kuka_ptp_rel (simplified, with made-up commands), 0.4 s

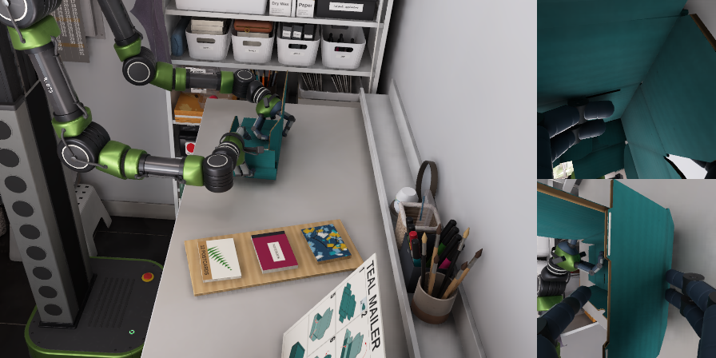R joints 9 5 88 92 -89 78, 551 -71 94, 30 75 -60, 8 -64 -76, 80, tips 0 -48 145, 12 50 146, -12 49 146. L joints 10 10 74 78 -47 142, 631 126 24, 24 -77 -59, 93 2 36, 38, tips 0 31 130, 12 -20 127, -12 -27 131. Torso joints 747. Base. Camera 609 -1318 923, 0 81 -59, 100 3 5

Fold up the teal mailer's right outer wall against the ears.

R: PTP_REL {A1 1.15, A2 -0.93, A3 -4.50, A4 9.19, A5 1.70, A6 -4.88}
R: GRIP(57.7)
R: SET_thumb({thumb_x 0.0, thumb_y 7.3, thumb_z 0.3})
R: SET_index({index_x 0.0, index_y -3.3, index_z -0.1})
R: SET_middle({middle_x 0.0, middle_y -2.5, middle_z 0.0})
L: PTP_REL {A1 0.02, A2 0.05, A3 -0.11, A4 0.05, A5 -0.01, A6 -0.07}
L: GRIP(39.7)
